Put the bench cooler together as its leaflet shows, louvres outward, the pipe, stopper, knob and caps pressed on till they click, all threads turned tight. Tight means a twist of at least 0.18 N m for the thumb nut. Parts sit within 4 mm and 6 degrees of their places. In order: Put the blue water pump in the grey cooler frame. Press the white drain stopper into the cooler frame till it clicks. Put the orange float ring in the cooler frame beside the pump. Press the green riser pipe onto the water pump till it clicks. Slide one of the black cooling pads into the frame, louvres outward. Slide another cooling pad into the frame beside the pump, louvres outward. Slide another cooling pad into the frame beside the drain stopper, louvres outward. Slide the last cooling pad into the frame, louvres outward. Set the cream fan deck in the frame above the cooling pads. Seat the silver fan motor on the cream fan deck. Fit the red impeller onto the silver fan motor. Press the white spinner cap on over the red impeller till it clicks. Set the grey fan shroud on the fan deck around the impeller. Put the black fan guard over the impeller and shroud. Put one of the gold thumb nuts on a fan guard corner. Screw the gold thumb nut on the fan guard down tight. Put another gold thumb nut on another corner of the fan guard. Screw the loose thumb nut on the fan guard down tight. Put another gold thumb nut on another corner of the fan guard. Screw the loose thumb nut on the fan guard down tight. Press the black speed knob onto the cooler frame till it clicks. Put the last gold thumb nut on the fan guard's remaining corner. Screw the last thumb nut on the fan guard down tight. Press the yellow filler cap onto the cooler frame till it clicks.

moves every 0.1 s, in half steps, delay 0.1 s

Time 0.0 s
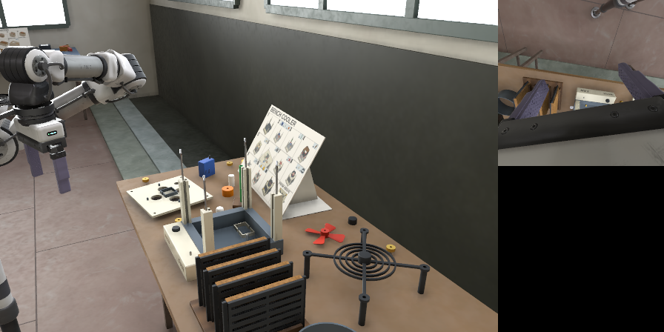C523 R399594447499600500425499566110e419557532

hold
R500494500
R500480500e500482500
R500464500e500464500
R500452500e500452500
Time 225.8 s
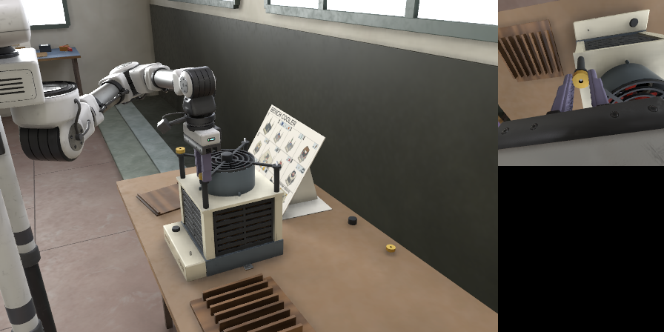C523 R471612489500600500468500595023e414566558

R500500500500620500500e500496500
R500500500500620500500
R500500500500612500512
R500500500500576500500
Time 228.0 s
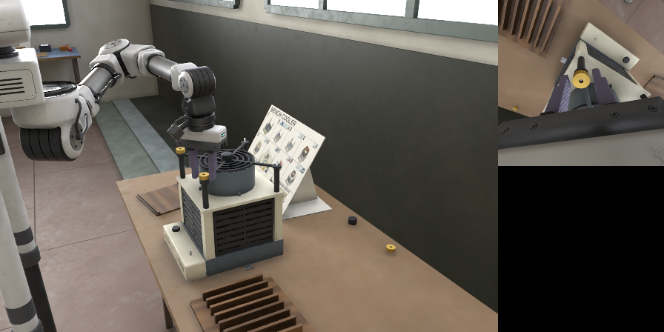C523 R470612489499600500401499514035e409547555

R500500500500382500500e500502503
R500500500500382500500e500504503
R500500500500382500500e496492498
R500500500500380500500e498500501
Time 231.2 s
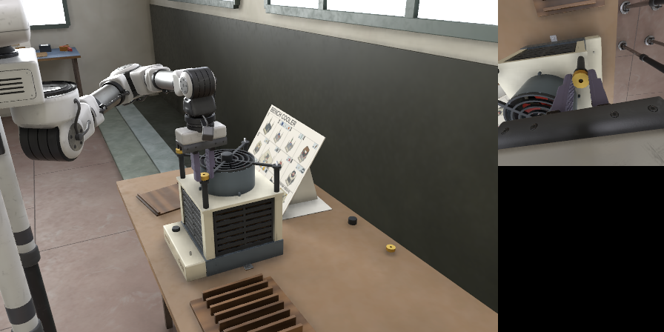C523 R470612490500600500405500468023e414566558

R500498497500618500500e498492501
R499500498498620501500e497492500
R499500498498620501500
R499500498500618500500e500498500
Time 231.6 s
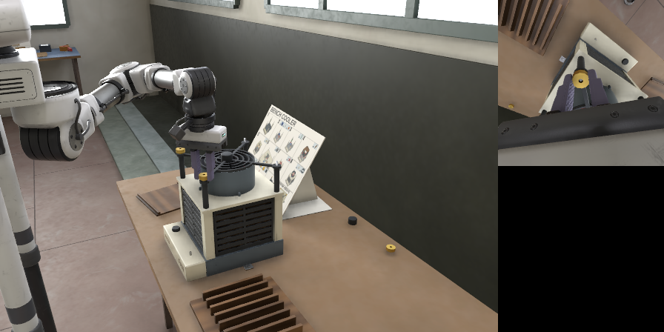C523 R471612490500600500413500549023e414567558

R499500498500618500500
R499500498500618500500e503502500
R499500498500620500500e500494500
R499500498500620500500
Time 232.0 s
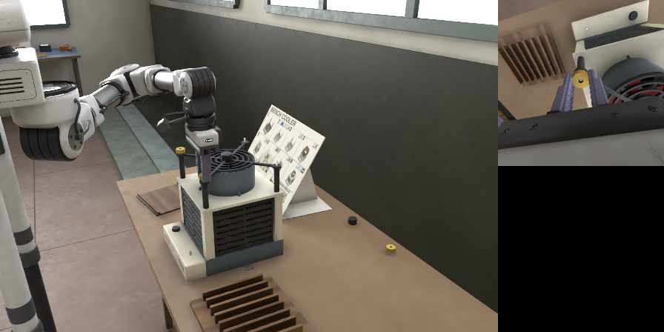C523 R471613489500600499478501598023e414567558

R499500498500618500500
R497500500500612500512
R498500501500576500500
R498500501501536502500
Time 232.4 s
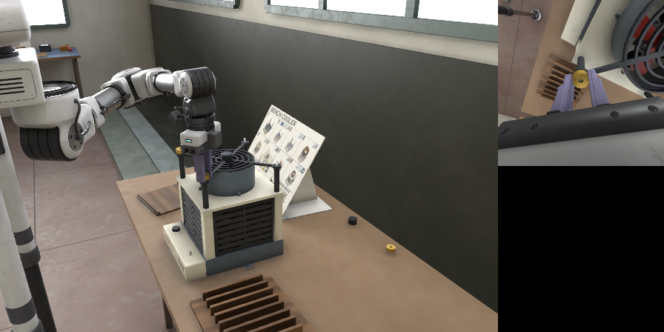C523 R471613489500600499555501583023e415572558

hold
R500500500
hold
hold
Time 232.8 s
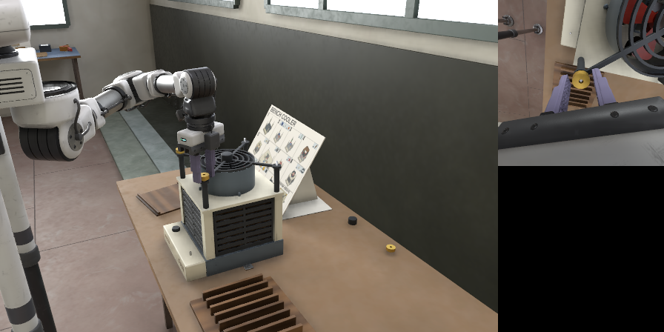C523 R470613489499600500562501579035e416572558

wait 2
R500500500500454500500
R500500500500406500500
R500500500500382500500
R500500500500380500500
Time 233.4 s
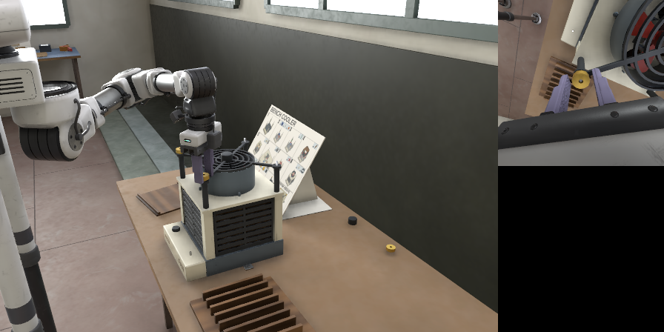C523 R470613489499600500524501597035e414567558

R500500500500380500500
R500498500500380500500e486452496
R500498500500380500500
R500500500500380500500
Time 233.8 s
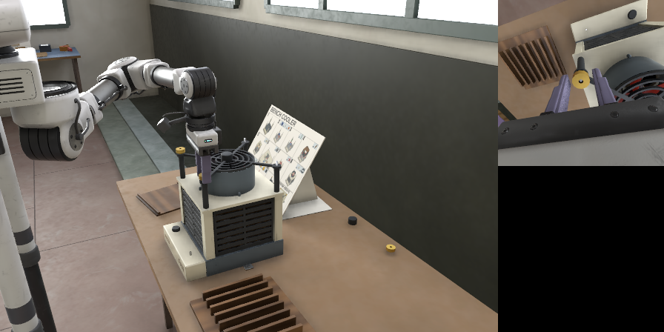C523 R470612489499600500443500582035e412558557

R500500500499380498500
R500500500499380498500
R500500500500380500500
R499500498500380500500e495472491
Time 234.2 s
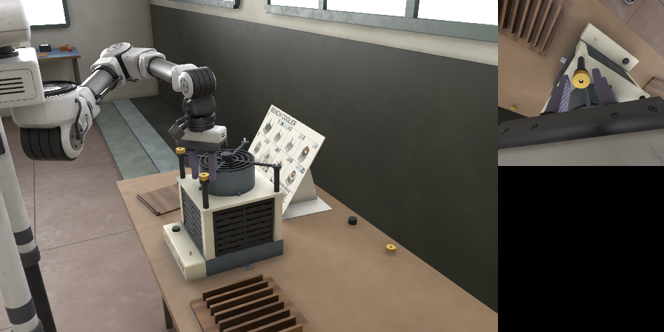C523 R470613489500600499401500511035e409549555

R500500500500380500500e498488497
R500500500500380500500e498490497
R500500500500380500500e500498500
R500500500500380500500e500500500
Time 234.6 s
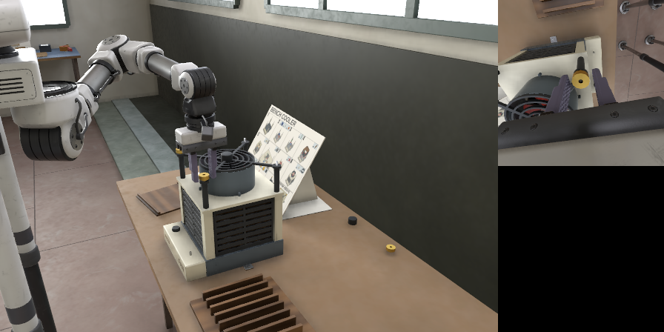C523 R470613489499600500426499433035e409547555

R500500500500380500500e500506503
R500500500500380500500e500500500
R499500498500380500500e501506502
R500500500500380500500e498490497
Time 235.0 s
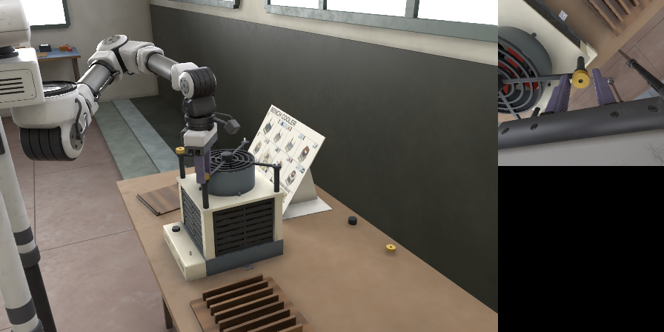C523 R470613489499600499502499400035e409547555

R500500500500380500500e500502500
R500500500500386500479e499494498
R500500500500424500500
R500500500500472500500
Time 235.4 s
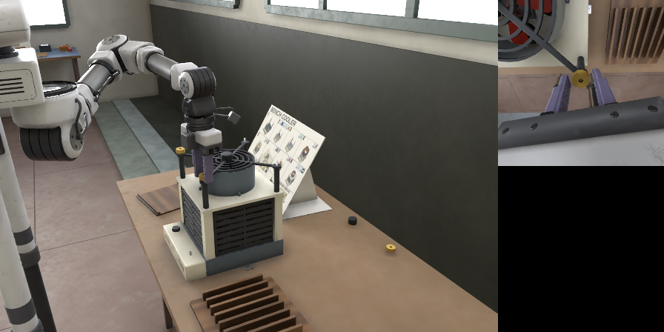C523 R470613489499600499574500432035e409546554

R500500500500536500500
R500500500500586500500
R500500500500612500500
R500500500500616500500e514552512
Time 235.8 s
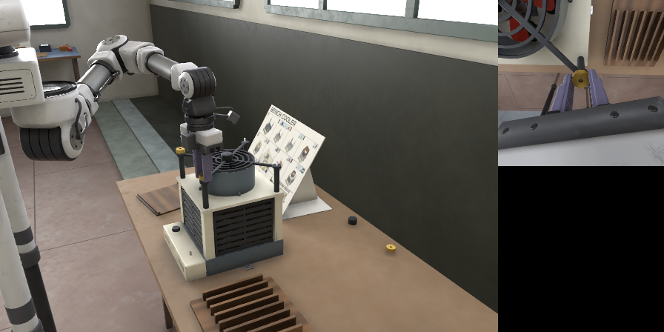C523 R470613489499600499548500412023e410551556

R502500499500616500500
R502500499500616500500
R502500499500616500500
R502500499500616500500
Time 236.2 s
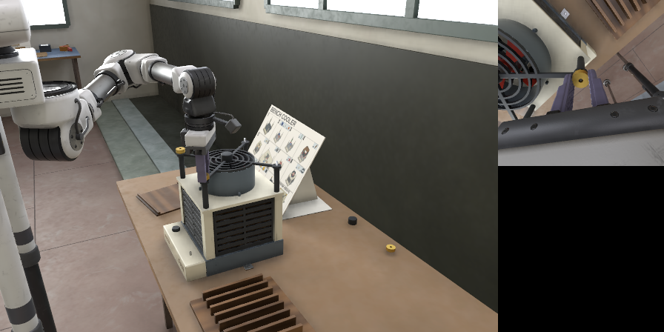C523 R470613489499600500468499405023e412560558

R502500499500616500500
R500500497500616500500
R500500497500616500500e507520502
R500500497500618500500e501506502
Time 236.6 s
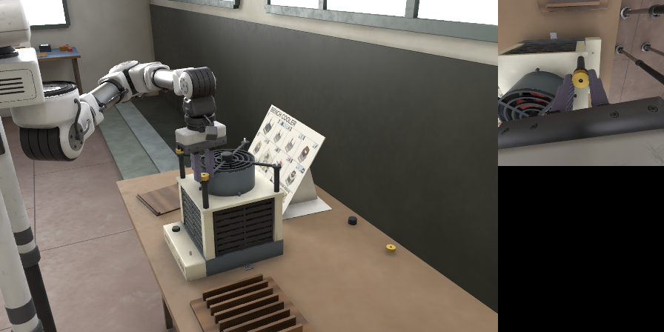C523 R470613490500600500409500459023e414567558

R500500497500618500500
R500500497500616500500e498492501
R500500497498616501500e497490500
R499500498498616501500
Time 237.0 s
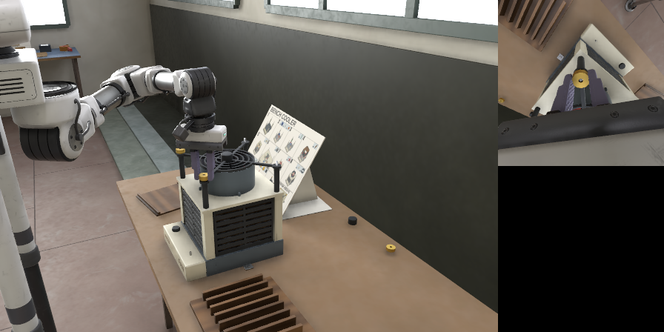C523 R471613490500600500408500539023e414566558

R499500498500616500500e500500500
R499500498500618500500e500496500
R499500498500618500500e500498500
R499500498500610500500e497492500
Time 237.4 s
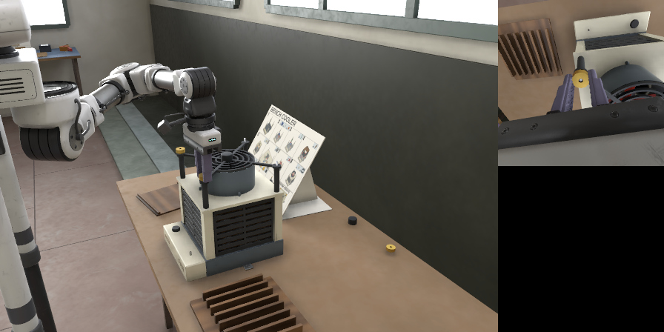C523 R471613489500600500465501594023e414567558

R499500498500572500500
R499500498500532500500
hold
R500500500
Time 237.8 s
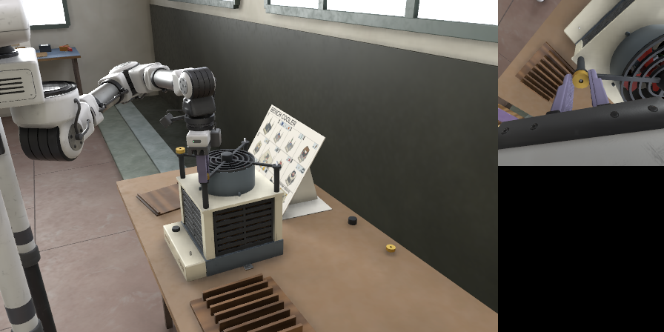C523 R470613489500600499506501600024e414566558

R500500500500504500511
hold
hold
hold
hold
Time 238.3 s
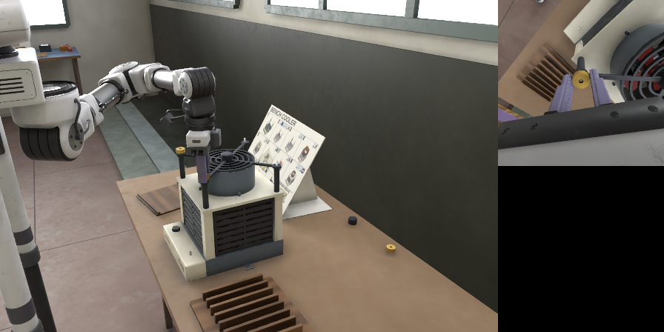C523 R470613489500600499507501600035e414566558

hold
R500498500
R500488500
R500480500500498500500
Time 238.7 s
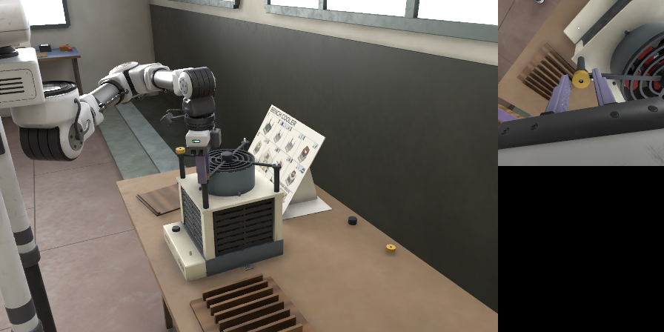C523 R471612489500600499507501600035e414565558

R502480499500492500500
R506486501500482500500
R516490500500464500500
R528492501500448500500
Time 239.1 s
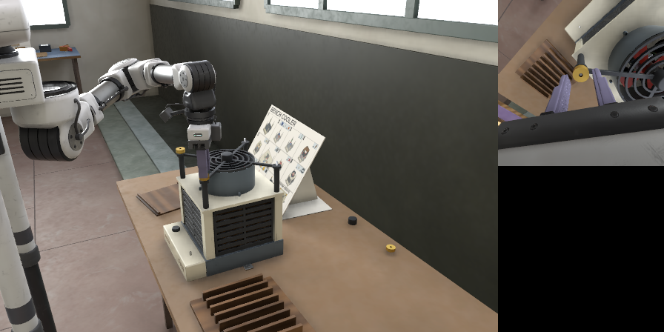C523 R472608489500600499494501600035e414562558

R544494501500440500500
R557494501500436500500
R568494502498434501500e542466479
R575494502500434500500
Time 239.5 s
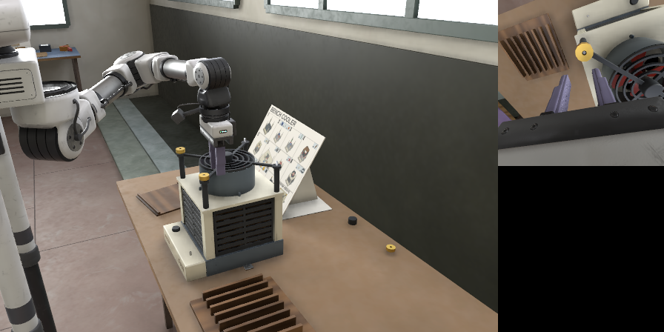C523 R483607490499600499451500587035e421556555

R582494501500434500500
R588494502500434500500
R594494503500434497500
R594496503500434497500
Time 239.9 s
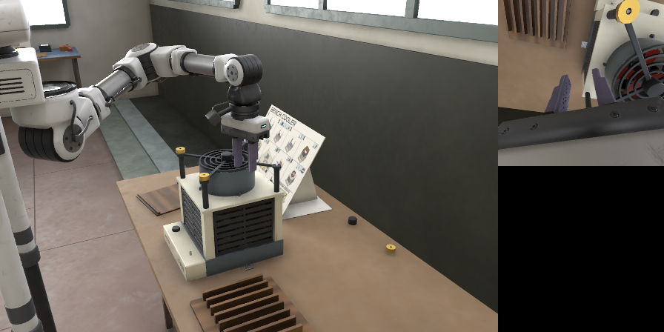C523 R501606490499600499417499556035e433551548

R598496502502434499500
R601496502500434500500
R605496501500434500500
R606494503500434497500
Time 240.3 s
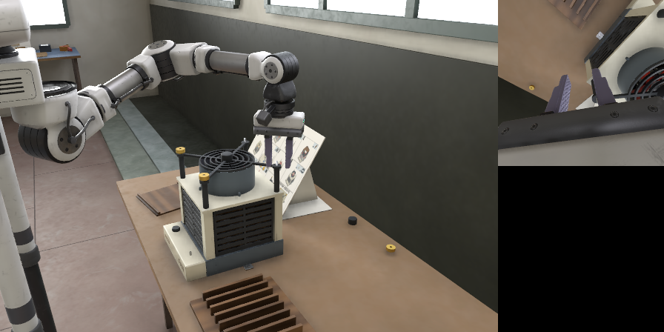C523 R521606490498600499401498511035e446549539

R606494503500434497500
R605496504502436499500
R594498503502446499500
R577498501502456499500
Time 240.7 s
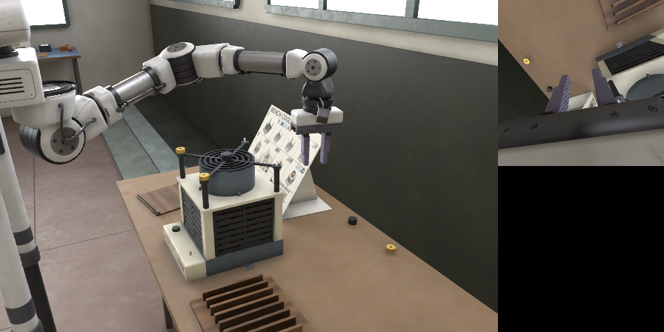C523 R542605491498600499405498468035e460550526

R554498501500468497500
R534500501500480497500
R517500502
hold
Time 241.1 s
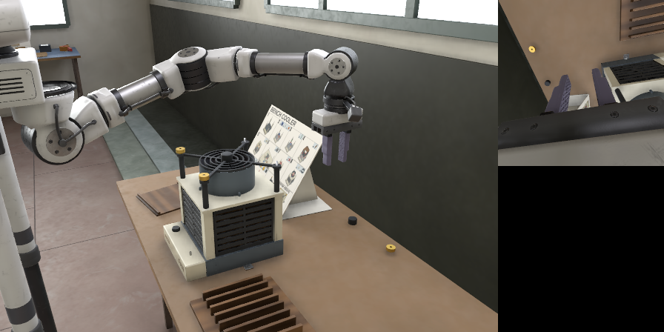C523 R550605491499600499412498453035e465552520

R500500500500500500500
hold
B501500500
B508500500
B520499500
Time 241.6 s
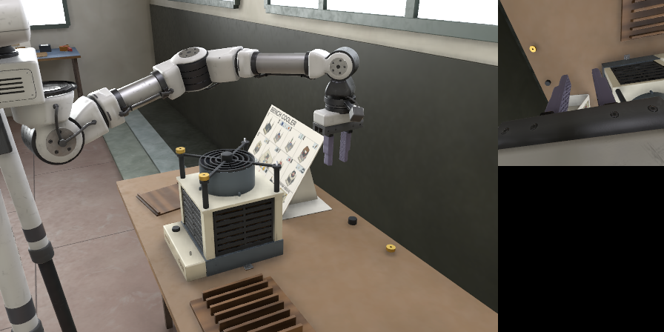C523 R551604491499600499412499452035e466552520

B535499500
B549498501
B558498501
B563497501
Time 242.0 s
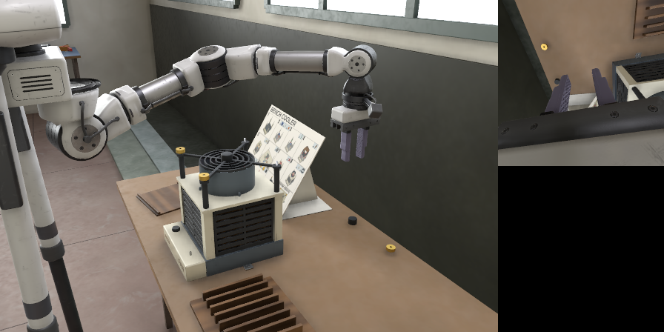C523 R567605499499600499412499452035e483552528

B563498501
B560498501
B553498500
B543498500
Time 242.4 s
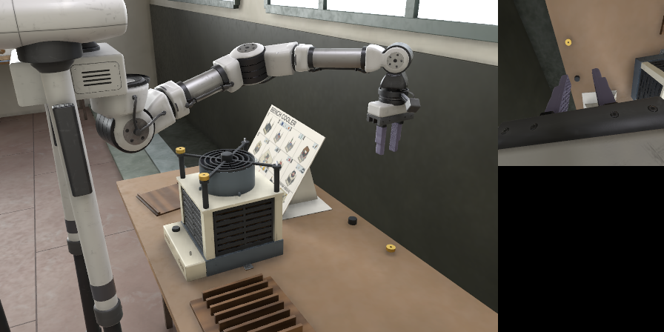C523 R590605510499600499412498452035e505552538

B529499500
B514499501
hold
hold
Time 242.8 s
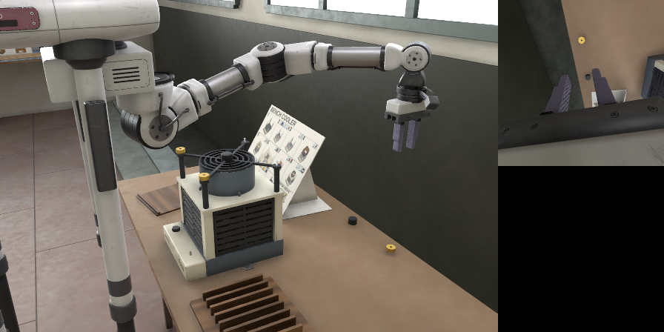C523 R598605513499600499412498452035e513552541

hold
hold
hold
hold
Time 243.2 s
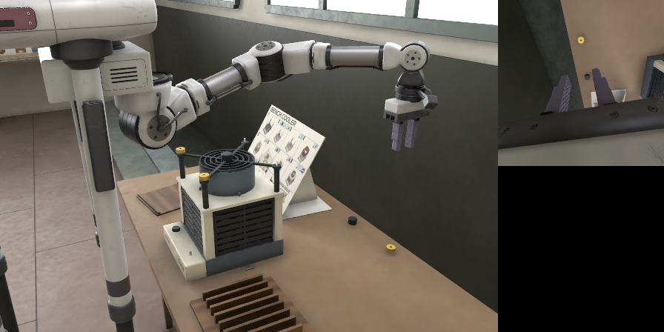C523 R597605513499600499412498452035e512552541

hold
hold
R500510500
R500522500
R502546499500498500500
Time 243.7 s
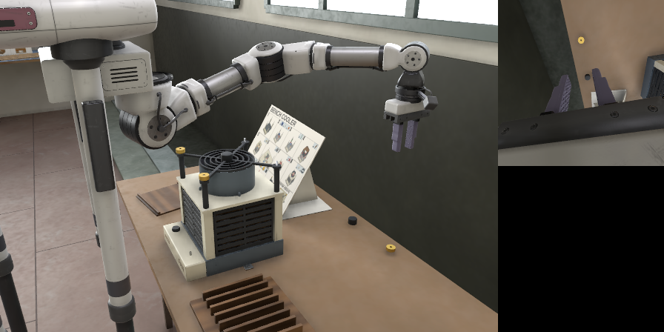C523 R597607513499600499412498452035e512552541

R502570499500494500500
R502592499500482500500
R502602499500466500500
R502606496500452500500
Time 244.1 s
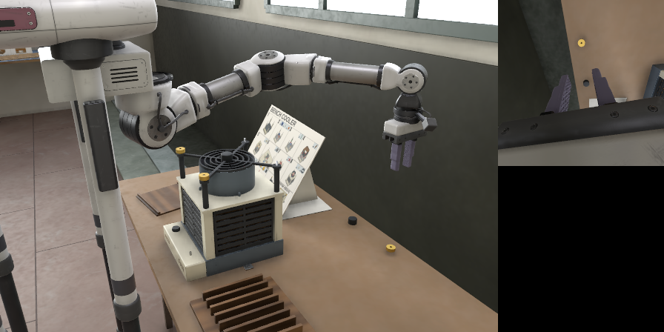C523 R597624512499600499419498441035e513560543

R501606494500446500504
R501606494500444500500
R502606496500446500506
R502606496500452500500
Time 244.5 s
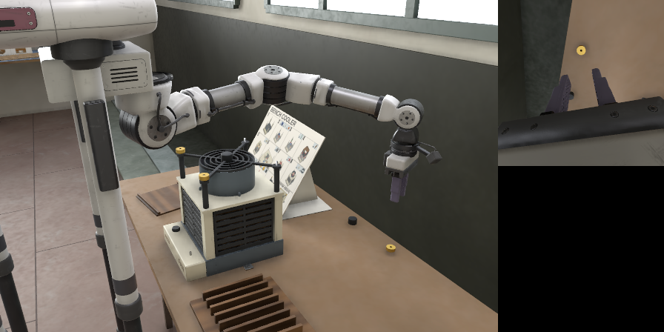C523 R598646511498600499448498415040e515570542

R500604497502464499503
R500596500500480497500
R500584500499492498500
R500560500
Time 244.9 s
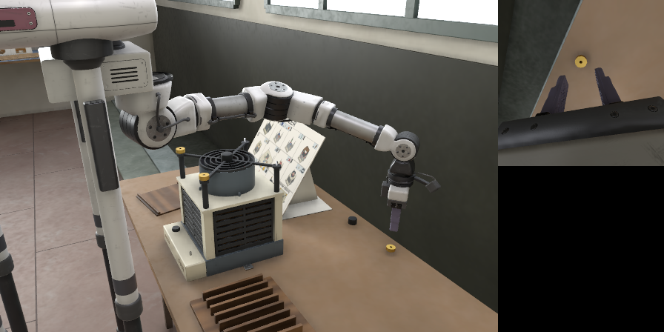C523 R597666511499600498464498407043e517581540

R500538500
R500516500
hold
hold
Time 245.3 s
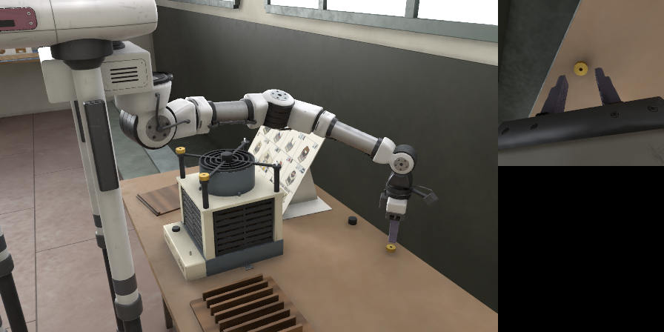C523 R597671510499600498464498407043e517584540

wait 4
R500500497
hold
hold
hold
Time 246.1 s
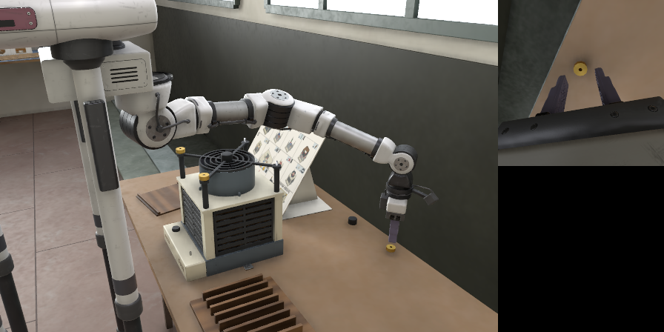C523 R597671510499600498463498407043e517583539

R497510502
R497522505
R497538505
R498548501502500499500
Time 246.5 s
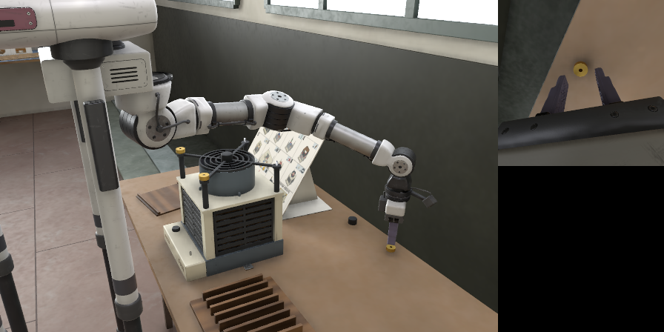C523 R597674511499600498463498407043e517586539

R499544498
R500530500500500500471
R501516502500500500500
hold
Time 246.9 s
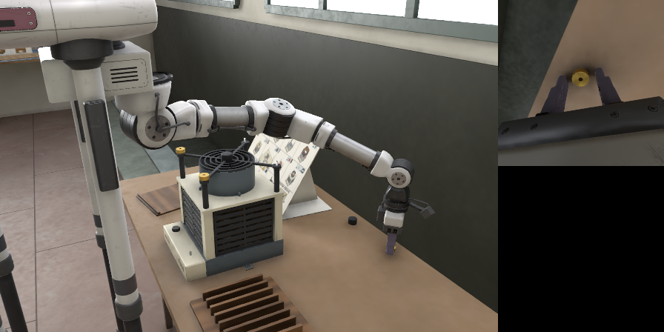C523 R597682511499600499464498407033e517590538

R500500500
hold
hold
R500498500
R500488500
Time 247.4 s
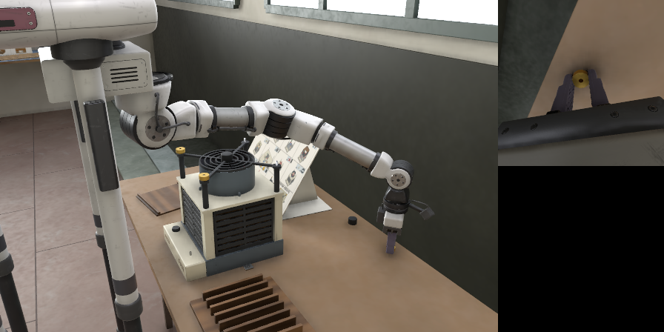C523 R597682511499600499463499407023e517590538

R497476502500498500500
R486460508500490500500
R471446515500480500500
R456424522500468500500
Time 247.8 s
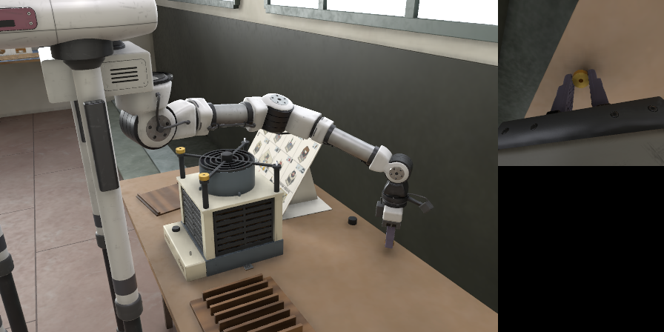C523 R594674512499600499470499405023e515584543

R446410525498458501500
R439402520498448501500
R437400511500440503500
R437400501500434503500
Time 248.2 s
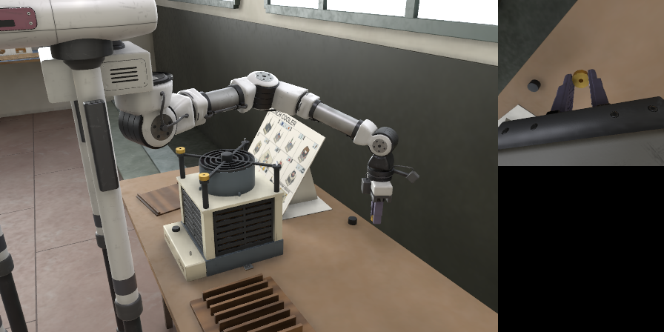C523 R582655516500600499504499400023e505569555

R438400495500432503500
R440402491498430501500
R440404489500430500500
R437408488500428500500
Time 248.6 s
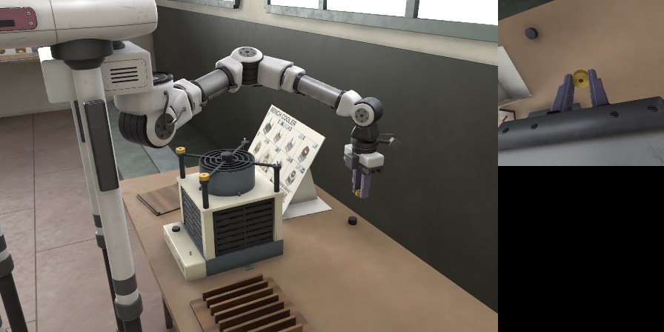C523 R570635515500600499551500414023e495554560

R433412486500428503500e448452521
R423420487498430504500e442484533
R415426488498430501500e438500538
R406434490498430501500e433500538
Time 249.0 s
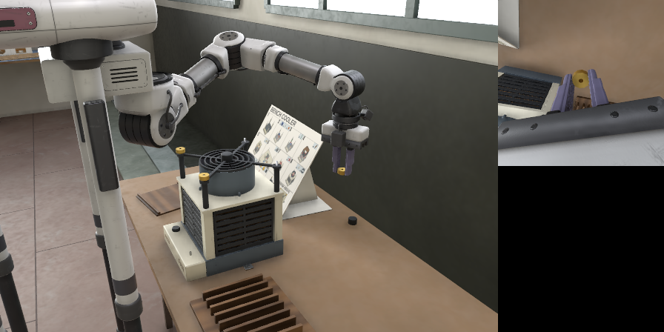C523 R555618513500600499586500449023e483547566

R397440489500434503500e432506536
R391450491500438503500e425494531
R390460493500444503500e423496528
R393468493498452501500e424506527
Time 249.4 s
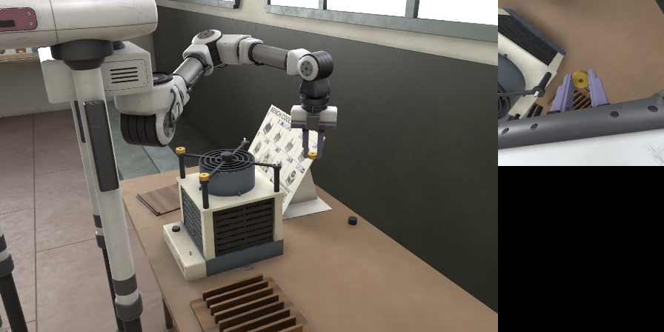C523 R533607512499600500600500490023e467546573

R403476493498464501500e430508522
R423488497498478501500
R448500498500488503500
R473512498
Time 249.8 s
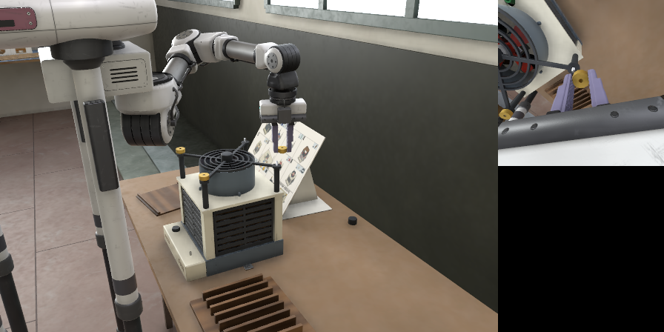C523 R517604511500600500600501509023e455547576

R490516497
R499512498
R500504500
hold
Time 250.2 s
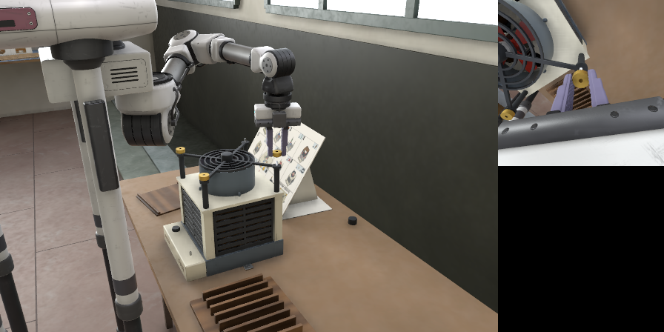C523 R516606511499600500600501509023e454547576

R500500500
R500502500
R500508500
R500514500
R501516502
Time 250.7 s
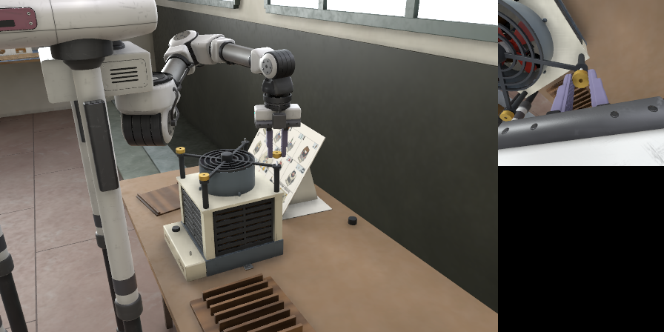C523 R516608511499600500600501509023e455548576

R500514500
R500512500500500497500
R500510500
R500506500
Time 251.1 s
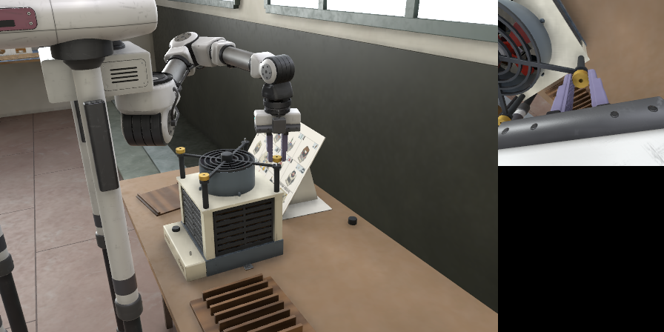C523 R516611511500600500600500509023e454549577

hold
hold
R500504500
R500506500500508500500
R500506500500546500500
